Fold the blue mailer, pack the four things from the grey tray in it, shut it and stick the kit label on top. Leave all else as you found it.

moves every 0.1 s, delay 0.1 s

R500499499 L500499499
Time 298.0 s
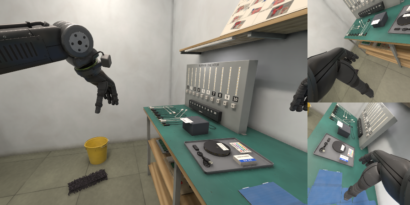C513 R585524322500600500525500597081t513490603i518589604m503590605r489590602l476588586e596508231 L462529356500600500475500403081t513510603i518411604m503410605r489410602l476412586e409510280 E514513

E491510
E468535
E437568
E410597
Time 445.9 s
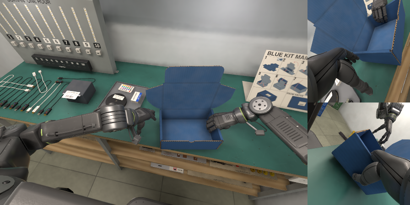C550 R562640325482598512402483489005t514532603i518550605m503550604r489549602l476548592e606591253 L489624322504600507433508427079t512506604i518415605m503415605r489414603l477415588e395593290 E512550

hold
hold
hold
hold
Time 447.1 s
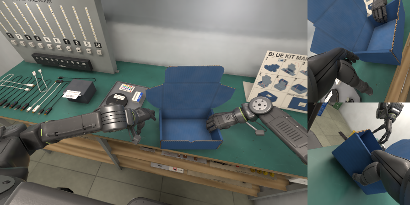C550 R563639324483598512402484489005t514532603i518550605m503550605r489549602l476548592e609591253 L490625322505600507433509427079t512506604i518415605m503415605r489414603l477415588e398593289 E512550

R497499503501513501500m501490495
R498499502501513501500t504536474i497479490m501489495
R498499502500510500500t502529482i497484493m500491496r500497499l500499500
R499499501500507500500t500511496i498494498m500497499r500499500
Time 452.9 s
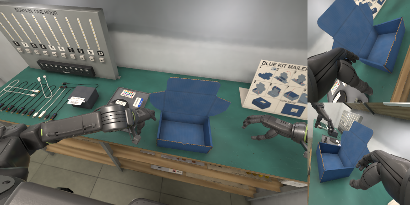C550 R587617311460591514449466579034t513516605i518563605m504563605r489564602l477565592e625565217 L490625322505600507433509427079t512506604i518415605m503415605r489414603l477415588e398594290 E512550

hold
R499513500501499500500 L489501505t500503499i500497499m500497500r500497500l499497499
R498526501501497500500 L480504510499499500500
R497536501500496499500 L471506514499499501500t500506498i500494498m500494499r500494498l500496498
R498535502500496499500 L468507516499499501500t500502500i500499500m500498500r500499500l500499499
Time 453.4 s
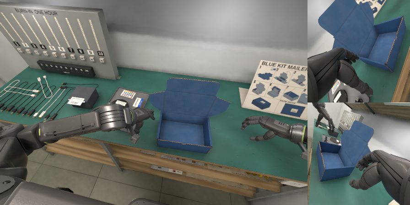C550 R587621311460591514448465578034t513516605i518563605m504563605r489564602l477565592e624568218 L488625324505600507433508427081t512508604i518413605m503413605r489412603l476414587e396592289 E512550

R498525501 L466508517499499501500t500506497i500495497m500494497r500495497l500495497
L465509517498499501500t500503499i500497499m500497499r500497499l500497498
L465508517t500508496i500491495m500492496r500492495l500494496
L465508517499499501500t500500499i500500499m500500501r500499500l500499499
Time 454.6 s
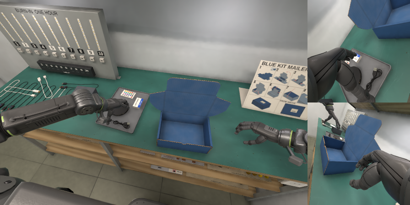C550 R587630312460591512445466577034t513516605i518563605m504563605r489564602l477565592e623575220 L456635344501600501435502424081t512522597i518401599m503399599r489399596l476402578e382576281 E512550

L485515560500499501500t501508493i500493493m500490492r500492493l498494493
L489515560i500493493r500494494l498495494
L493512552t501502497i500496496l499497497
L495510540
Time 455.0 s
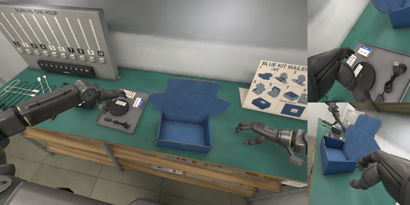C550 R587630312460591512445466577034t513516605i518563605m504563605r489564602l477565592e623575220 L450640363501600500436500423081t512531590i517393592m503390591r489391589l474396571e389582288 E512550

L497506524l500499499
hold
L500500503
L500499500500500500500
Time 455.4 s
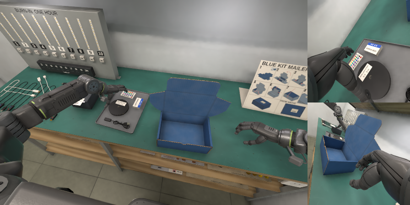C550 R587630311460591512445466577034t513516605i518563605m504563605r489564602l477565592e623575220 L448643374500600500436500423081t513531589i518390590m503389591r489389587l474394569e395585293 E512550

hold
hold
hold
hold
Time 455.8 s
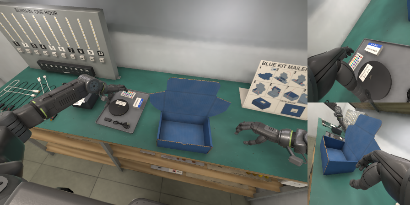C550 R587630311460591512445466577034t513516605i518563605m504563605r489564602l477565592e623575220 L448643374500600500436500423081t513532589i518390590m503389591r489389587l474394569e396585294 E512550

L500499499
R501499499
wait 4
L500510499
L500521499
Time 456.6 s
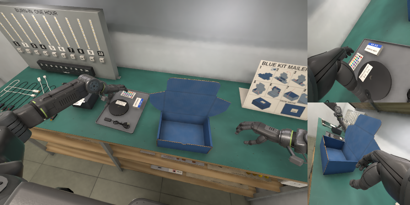C550 R587630311460591512445466577034t513516605i518563605m504563605r489564602l477565592e623575220 L449643374500600500436500423081t513532589i518390590m503389591r489389587l474394569e396585294 E512550

L500532499
L499536499
L499535499
L499530499e511510503
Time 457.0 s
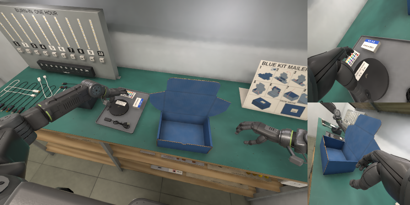C550 R587630311460591512445466577034t513516605i518563605m504563605r489564602l477565592e623575220 L449651374500600499436500423081t513532589i518390590m503389591r489389587l474394569e398589294 E512550

L500524499
L500518499
hold
hold
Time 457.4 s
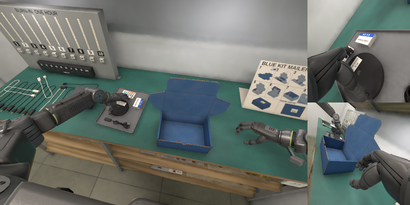C550 R587630311460591512445466577034t513516605i518563605m504563605r489564602l477565592e623575220 L449660374501600500436500423081t513532589i518390590m503389591r489389587l474394569e402592294 E512550

L499501499
Lt500497503i500504503m500503503r500502503l501502503
Lt500492507i500509507m500508507r500508507l502507508
Lt500489509i500513509m500512509r500511509l502510511
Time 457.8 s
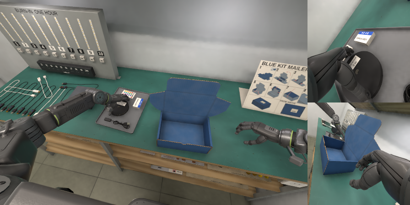C550 R587630311460591512445466577034t513516605i518563605m504563605r489564602l477565592e623575220 L448662374500600500436500423081t513531589i517391590m503390591r489390588l474395569e402592294 E512550

Lt500490507i500512508m500513508r500513509l501510510
Lt500496504i500500499m500499499r500504503l501503503
Lt500500499i500500499m500496496
Li500501500m500498498r501501500
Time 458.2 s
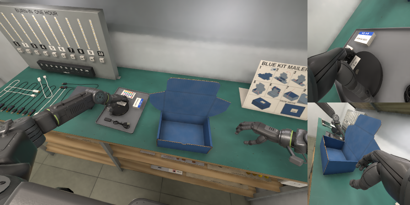C550 R587630312460591512445466577034t513516605i518563605m504563605r489564602l477565592e622575220 L448661374500600500436500423081t513525595i518398597m503400600r489401597l476405581e402592295 E512550

Lt499496501i500505503m500503501l500503502
hold
Lr500501500
Lm500501501
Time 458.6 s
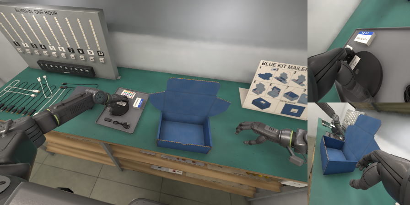C550 R587630312460591512445466576034t513516605i518563605m504563605r489564602l477565592e623575220 L448661374500600500436500423081t513524595i518399597m503400598r490401597l477407582e402592295 E512550

Lt500495503i499505503m500502502r500501501
Li499506503m500504502r500502501l500501501
Lt500496503i499507504r500503501
L500499499t499495502i499508504r500504502
L500494499
L500487499t499493503i500509504m501505502
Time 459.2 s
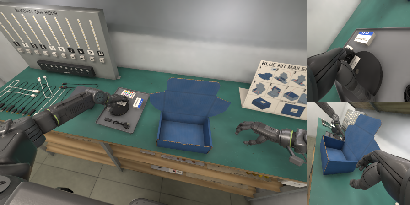C550 R587630312460591512445466577034t513516605i518563605m504563605r489564602l477565592e623575220 L448661374500600500436500423081t514522597i518398597m503400599r489401597l477408583e402592295 E512550

L500476500t498493503r501505502
L499468499t497493503i499510504m501506501r501506502
L499473499t497492503i499510504m501506501
Lt497491503i499511504
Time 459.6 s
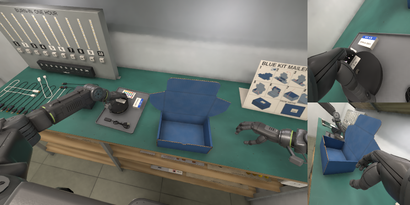C550 R587630311460591512445466577034t513516605i518563605m504563605r489564602l477565592e623575220 L448654374500600500436500423081t514521597i518399597m503400599r489402598l477408583e400590294 E512550

Lt497490504m501506502
Lt497489504i499512505m501507502
hold
Lt497487504i499513505m501508502r501507503
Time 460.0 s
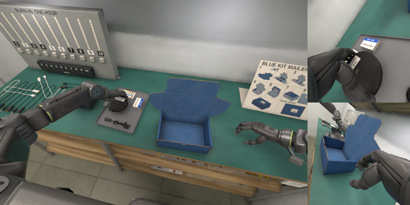C550 R587630311460591512445466577034t513516605i518563605m504563605r489564602l477565592e623575220 L448652374500600500436500423081t514521598i518399597m503400599r489402597l477408583e398588294 E512550

L501494490500501500500
L503486475500503500500t497486505i498514505m501509502
L505477459500504500500t497485505r501509503
L506471447500506500500t497484506i498515506m501510503
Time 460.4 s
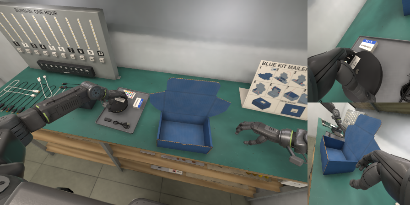C550 R587630311460591512445466577034t513516605i518563605m504563605r489564602l477565592e623575220 L449649370500600500435500424081t514521598i518400597m503400599r489402598l477408583e396587292 E512550

L509469441500507500500
L513469439499508500500
L522472442499510500500
R500500500 L533477447499513500500
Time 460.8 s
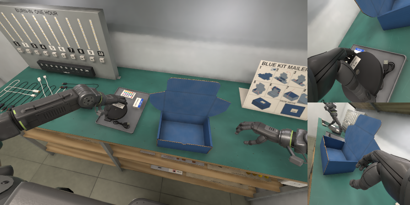C550 R587630312460591512445466576034t513516605i518563605m504563605r489564602l477565592e623575220 L452640352500600501429500429081t513522598i518400598m503402600r489403598l477408583e386580285 E512550

L544483454499516500500
L554488461499519499500t496483506
L560492468499520499500
L564495473499519499500e529524526
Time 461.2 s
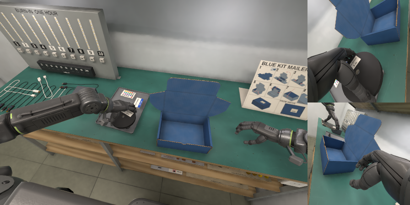C550 R587630312460591512445466577034t513516605i518563605m504563605r489564602l477565592e623575220 L466634338500600500418500443081t513522598i518401598m503402600r489403598l477408583e384579283 E512550

L565497478500518500500
L566497483500516500500t497484506i498513505
L567498488500515500500
L568500492500513499500
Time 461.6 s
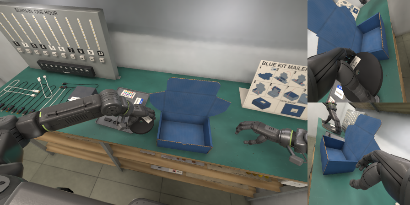C550 R587630312460591512445466577034t513516605i518563605m504563605r489564602l477565592e623575220 L487633331500600500408500461081t512522597i518401598m503402600r489403598l477408583e395587292 E512550

L569501495500512499500
L568501498501511499500
L566504500501510500500t498484505i498512504r501508503
L562509501501509499500
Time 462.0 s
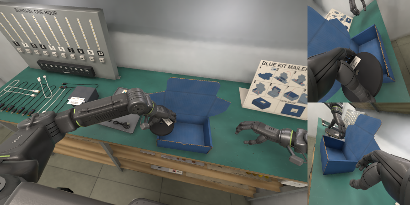C550 R587630312460591512445466577034t513516605i518563605m504563605r489564602l477565592e622575220 L510634329500600500404500474081t512523597i518401598m503402600r489403598l477408583e414595301 E512550

L550519502500507499500
L533532503500505499500t496486505i498513505m502509502r502510503
L516542505
L505548505
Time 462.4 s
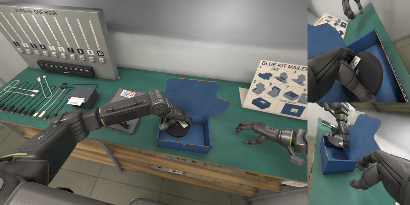C550 R587630312460591512446466577034t513516605i518563605m504563605r489564602l477565592e622575220 L525641330500600499402499482081t514521598i518400598m503401600r489403598l477408583e430598305 E512550

L500547504
L498540504
L498532502
L498524501
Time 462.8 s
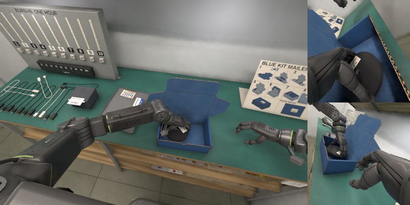C550 R587630312460591512445466577034t513516605i518563605m504563605r489564602l477565592e622575220 L527655332500600499402500482081t514522598i518400598m503402600r489403598l477408583e434603302 E512550

L498517500t499493503i499506503m501505501r501505502
Lt501500500i500500501m500500501r500500501
Lt499501499i500499499m500499499r500499499l500499499
L499500499t500502499i500499499m500499499r500499499l500498498
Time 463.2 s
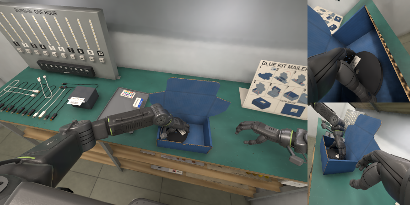C550 R587630312460591512445466577034t513516605i518563605m504563605r489564602l477565592e622575220 L526661332500600500402500482081t516522598i518398597m503400600r489402598l477408583e436605301 E512550

Lt498502498i500499498m500498498r500498498l500497498
Lt496503498i500498498m500498498r500498498l500497498
Lt497507492i500492493m500491493r500490492l498490490
Li500493494r500490492
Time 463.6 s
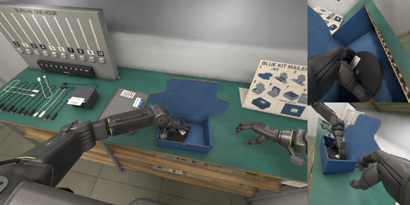C550 R587630312460591512445466577034t513516605i518563605m504563605r489564602l477565592e622575220 L526661332500600500402500482081t513526595i518396595m503398598r489399596l477404580e436605301 E512550

Lt500504495i500496496
Lt501501499l499496495
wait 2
Li500500501r501500500
hold
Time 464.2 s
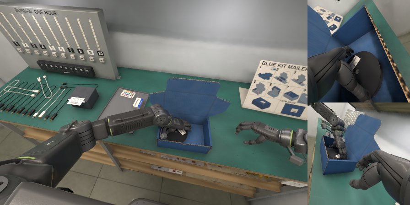C550 R587630312460591512445466577034t513516605i518563605m504563605r489564602l477565592e622575220 L526661332500600500402500482081t513531589i518391590m503390592r489390588l475397573e436605301 E512550

L499492499
L499479499
L499462498e493487510
L498447495e490482514
L492440493500498500500t500499501i500501500m500501500r500501501l500499499
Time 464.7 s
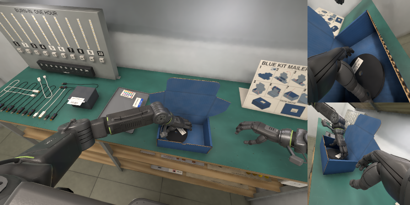C550 R587630312460591512445466577034t513516605i518563605m504563605r489564602l477565592e622575220 L526656332500600500402500482081t513531589i518391591m503390592r490390588l475397572e434604302 E512550

L481440492500495500500
L465452493500490500500t500498502r500503502l500501501
L448469494500485500500t500495503i500503502m500502501r500502502l500501501
L436483496500481500500t500499501i500501501l501502502
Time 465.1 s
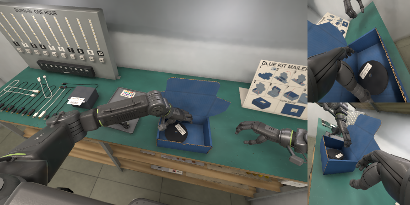C550 R587630312460591512446466576034t513516605i518563605m504563605r489564602l477565592e622575220 L522637330500600500403500477081t513530590i518392591m503391592r490391589l475396572e427598305 E512550

L429491497499478500500t500497503i500503503m500504504r500503502l501502502
L428495500499477500500t500498503i500503503r500505504l501503503
L429497503499476501500t500497503i500504504m500504504
L433498506499475501500t500498502i500505504m500505504r500504503l501502503
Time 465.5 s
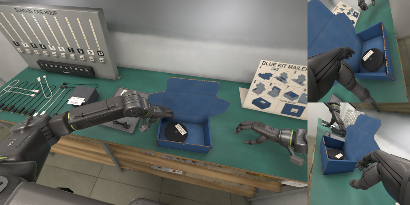C550 R587630312460591512445466576034t513516605i518563605m504563605r489564602l477565592e623575220 L501633329501600500410501456081t513526594i518395594m503394595r490395592l476399575e408595298 E512550

L438500510499475501500t500497502i500506504m500505504r500504503l500502503
L444502513500475501500t500493504i500507504m500506503r500505503l500503503
L449504517500475501500t500497502i500505503m500505503r500505503l500504504
L454505521500475500500t500493504i500505503m500505503r500505503l500505504
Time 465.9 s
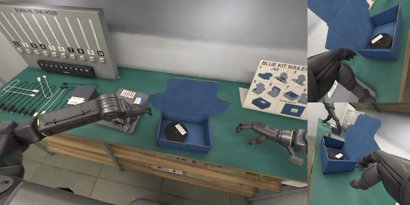C550 R587630312460591512445466576034t513516605i518563605m504563605r489564602l477565592e623575220 L481632333500600500426500432081t513522597i518401599m503400600r490400597l476403578e393589288 E512550

L459505527500474500500t500496502i500504503m500504503r500505503l500505503
L470506537500476500500i500504503m500505503r500504503l500504503
L485507550500479501500e517510515
L500507561501483501500t500498501l500501501e531516527
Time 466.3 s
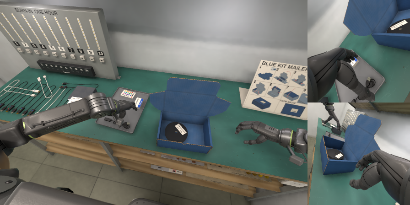C550 R587630312460591512445466577034t513516605i518563605m504563605r489564602l477565592e623575220 L467634341501600499448500414081t513516600i518406602m503406603r490406600l476409583e389586285 E512550

L512507566501487501500t500497502
L520507567501490500500t500496501i500504501m500502500
L523506567501492500500t500498501i500501500m501500500
L522505560501493500500m500499500
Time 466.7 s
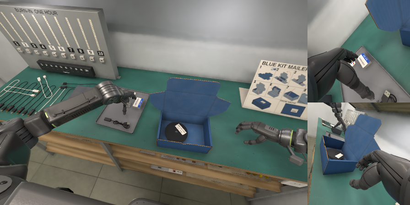C550 R587630312460591512445466577034t513516605i518563605m504563605r489564602l477565592e623575220 L469637362500600499463499407081t513513602i518409604m503409604r490407601l476410584e400591294 E512550

L519504551501494501500i500498499
L514502536
L509501520i500499500
hold
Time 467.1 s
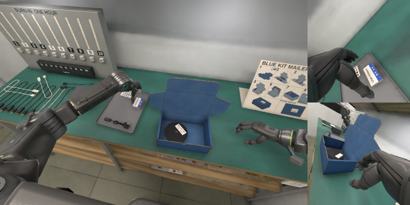C550 R587630312460591512445466577034t513516605i518563605m504563605r489564602l477565592e622575220 L475639379500600498470499404081t513512602i518409603m503408604r490407601l476410584e415593303 E512550

hold
hold
hold
L500510500501499499500
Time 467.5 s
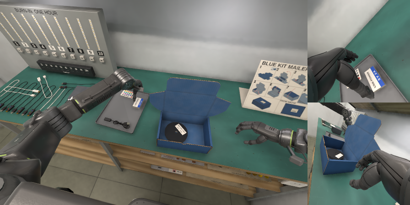C550 R587630312460591512445466576034t513516605i518563605m504563605r489564602l477565592e623575220 L476639382500600500471500404081t513513602i518408603m503408604r490407601l476410584e418593304 E512550

L499521500500498499500
L499531499500497500500
L499535499500497500500
L499535499
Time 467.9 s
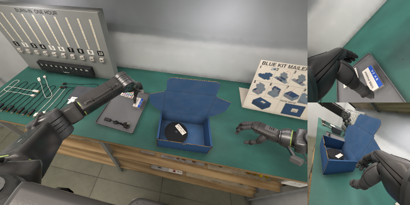C550 R587630312460591512445466577034t513516605i518563605m504563605r489564602l477565592e622575220 L476644382500600500472500404081t513513602i518408603m503408604r490407601l476410584e419596303 E512550

L499531499
L499524499
L500518498
hold
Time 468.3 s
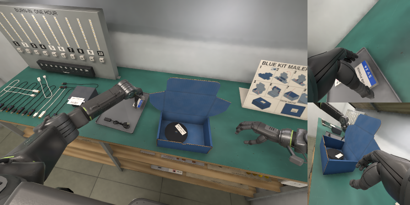C550 R587630312460591512445466577034t513516605i518563605m504563605r489564602l477565592e622575220 L476655382500600499474499403081t513513602i518408603m503408604r490407601l476410584e422599302 E512550

L499504499
hold
Lt500497501i500504502m500504501r499505501l500503502
Lt500492502i500510502m500509501r499510501l500507504
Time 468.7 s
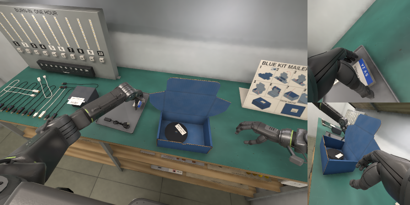C550 R587630312460591512445466577034t513516605i518563605m504563605r489564602l477565592e622575220 L476658382500600500474500403081t513513602i518408603m503408604r490407601l476410584e423600302 E512550

Lt500489502i500513502m500513501r500512501l500509505
Li500511500m500512500r500512500l500507504
Lm500505500r500504500
Li500495499m500505500r500504500l500503501
